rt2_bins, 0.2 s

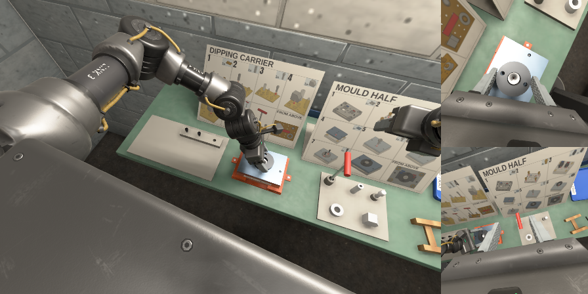R 510 -200 364, 57 3 -82, 6 -100 0, 60. L 497 39 78, 15 -43 -89, -95 -32 0, 71. Base. Head 25 58. Camera 113 29 730, 48 22 -85, 42 -91 0

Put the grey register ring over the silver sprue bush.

0 128 128 128 128 128 128 116 128 128 126 128 128 128 119 128 128 128 128 128
